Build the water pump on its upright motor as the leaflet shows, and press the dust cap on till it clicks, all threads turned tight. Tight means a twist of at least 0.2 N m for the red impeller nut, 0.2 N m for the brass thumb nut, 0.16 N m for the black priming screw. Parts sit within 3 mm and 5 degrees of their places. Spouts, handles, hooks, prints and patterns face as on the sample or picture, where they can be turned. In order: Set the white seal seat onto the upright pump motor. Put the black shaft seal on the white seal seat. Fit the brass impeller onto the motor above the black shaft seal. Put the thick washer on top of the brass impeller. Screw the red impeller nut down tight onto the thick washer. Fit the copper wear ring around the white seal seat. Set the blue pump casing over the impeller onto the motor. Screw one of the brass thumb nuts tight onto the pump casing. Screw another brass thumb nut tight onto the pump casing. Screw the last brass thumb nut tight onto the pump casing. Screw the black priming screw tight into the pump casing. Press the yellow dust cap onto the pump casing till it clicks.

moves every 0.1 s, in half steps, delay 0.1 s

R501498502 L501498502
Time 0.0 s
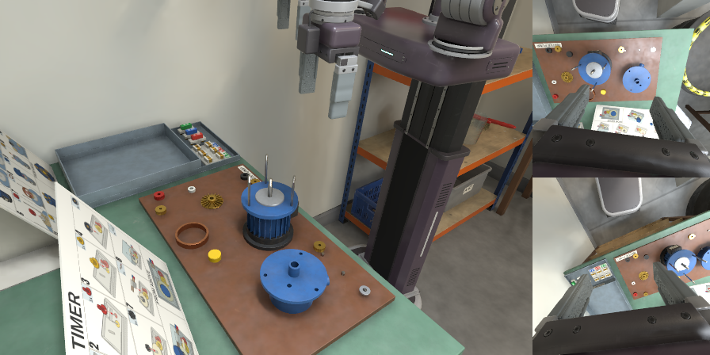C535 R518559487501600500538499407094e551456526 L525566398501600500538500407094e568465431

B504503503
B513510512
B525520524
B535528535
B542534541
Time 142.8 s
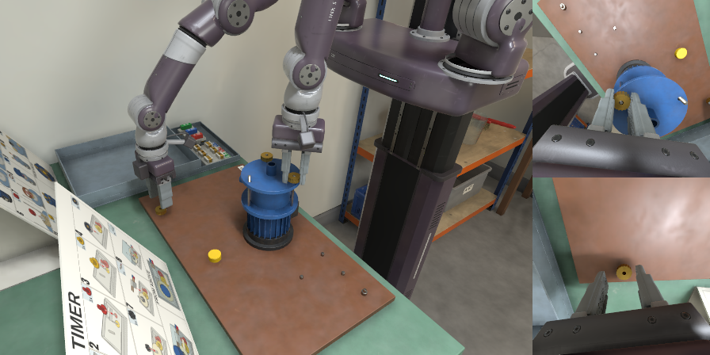C535 R441647432500600500568500426044e482542461 L518613411500600500403500523024e539489414

L502496501499614502500
L502496501499604502500
L502496501499566502500
L502496501499524502500
hold
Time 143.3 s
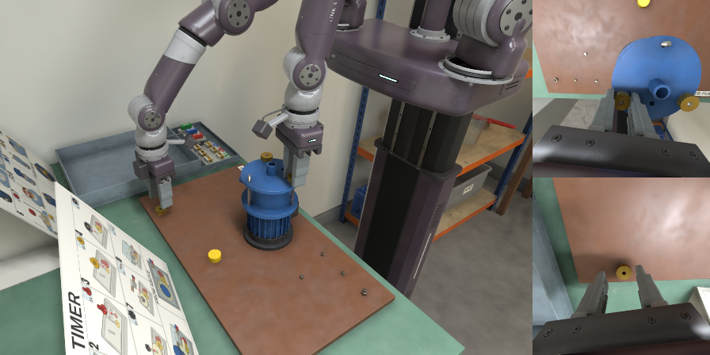C535 R441647432500600500568500426044e482542461 L518613411500600500458500591024e539489414

L502496501500500500500
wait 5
L504494501
hold
hold
hold
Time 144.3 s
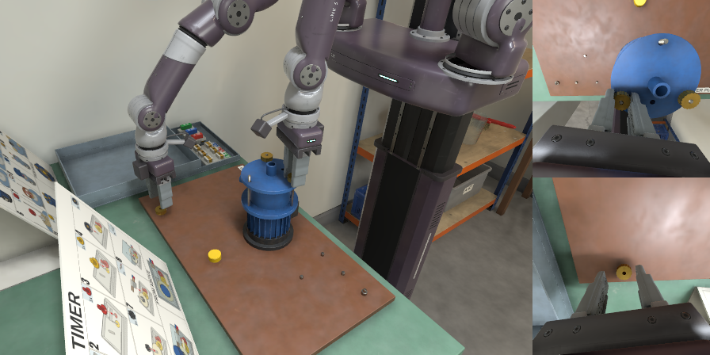C535 R440647432500600500568500426044e482542461 L518613411500600500460500592024e540489414

L504494501500454500510
L504494501500406500500
L504496501500388500500
L502498501500386500500
L502500499500386500500
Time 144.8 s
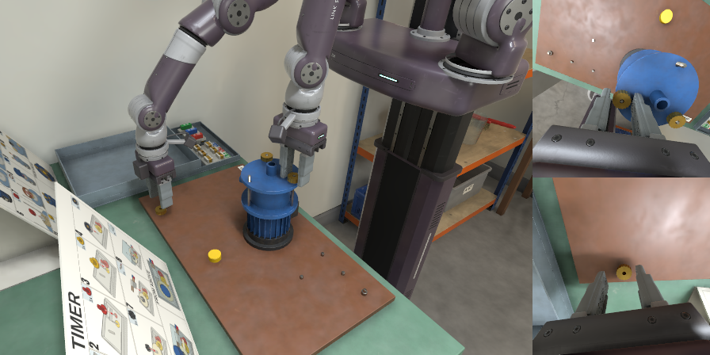C535 R441647432500600500568500426044e482542461 L518613411500600500419500558034e540489415

L502500499502388501500
L502498501502388501500
L502498501500388500500
L504498501501386498500
L504498501502388501500
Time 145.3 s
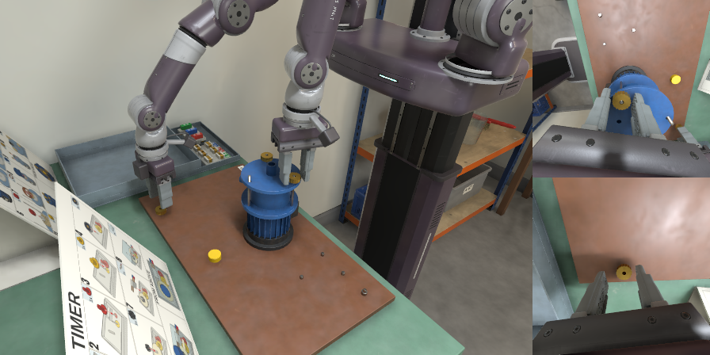C535 R441647432500600500568500426044e482542461 L518613410500600500409500458034e540489414

L502498501502386501500
L502500501500388500500
L502500501500388500500
L502498501502386501500
L502498501502388501500
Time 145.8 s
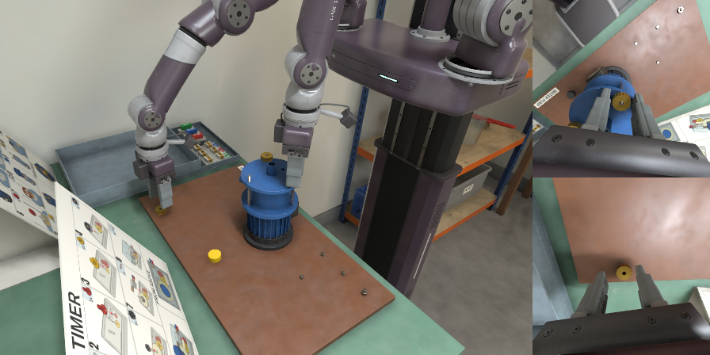C535 R441647432500600500568500426044e482542461 L518613411500600500491500400034e539489415

L502498501500386500500
L502498501500386500500
L502498501502388501500
L502498501502388501500
L502498501502388501500
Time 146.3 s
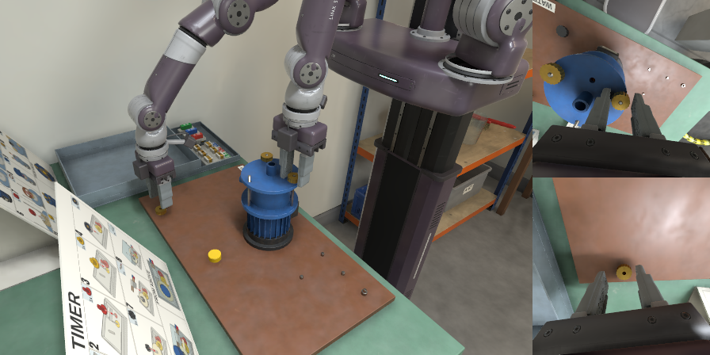C535 R441647432500600500568500426044e482542461 L518613411500600500581500442034e539489414

L502498501500388500500
L502498501500386500500
L504500501502388501500
L504500501502388501500
L502498501500388500500
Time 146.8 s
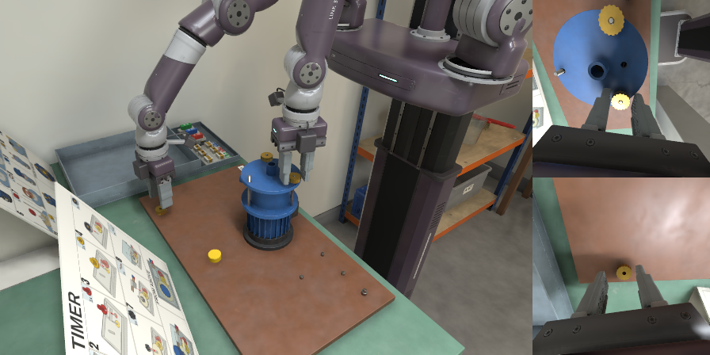C535 R441647432500600500568500426044e482542461 L518613411500600500591500542034e539489414

L502498501500386500500
L502498501500386500500
L502498501500396500500
L502498501500434500500
L502498501500484500466
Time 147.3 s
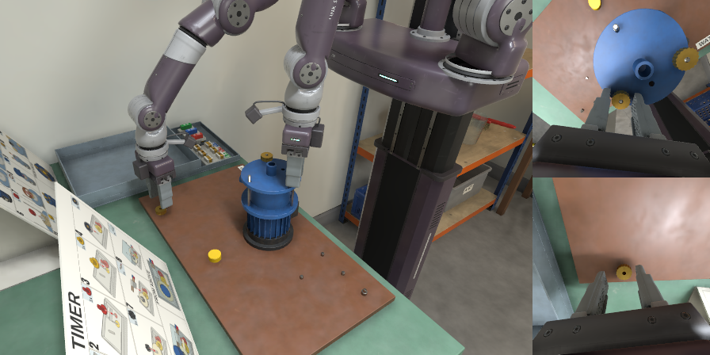C535 R441647432500600500568500426044e482542461 L518613411500600500512500599034e539489414

L502498501500544500500
L504498501500588500500
L504498501499608502500
L504498501499612502500
L504498501500614500500
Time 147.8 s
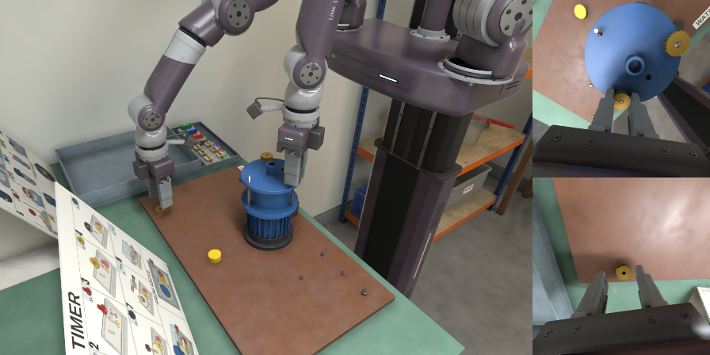C535 R441647432500600500568500426044e482542461 L518613410500600500552500586024e539489414

L503498503498616499500
L503498503498614499500
L503498503500608500500
L503498503500584500500
L505498504500554500500
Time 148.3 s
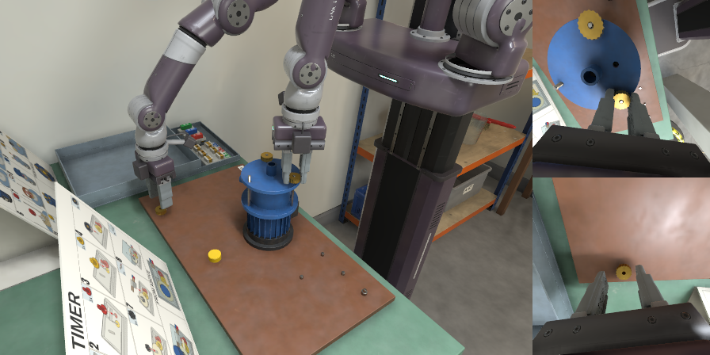C535 R441647432500600500568500426044e482541461 L518613410500600500600500499024e540489414

L505498504500540500500
L505498504500536500500
L505498504500536500500
L506498502500542500500
L506498502500568500500
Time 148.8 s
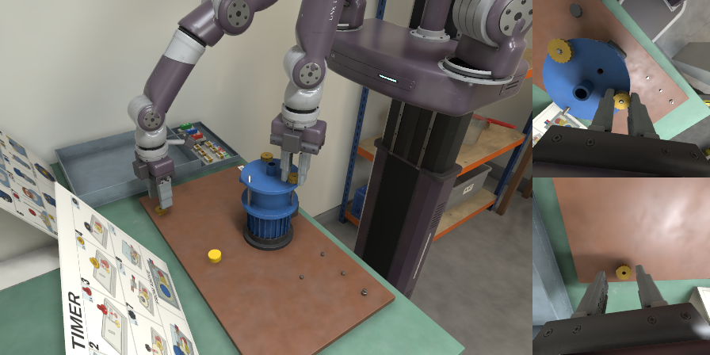C535 R441647432500600500568500426044e482541461 L518613410500600500591500458024e540489414

L506498502500592500500
L506498502500578500500
L506498502500554500500
L506498502500542500500
L506498502500538500500
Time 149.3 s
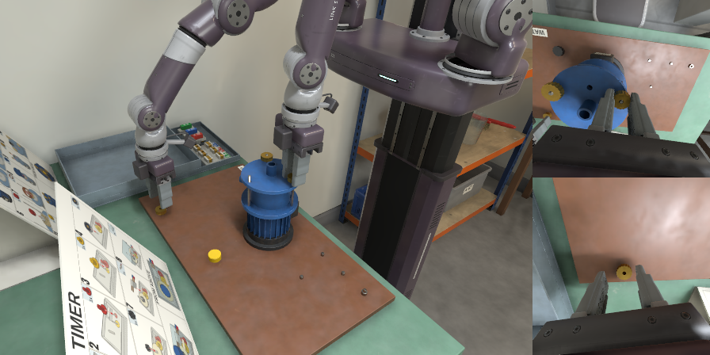C535 R440647432500600500568500426044e482541461 L518613410500600500549500413024e540489414

L506498502500538500500
L506498502500542500500
L506498502498568499500
L506498502498590499500
L506498502500578500500
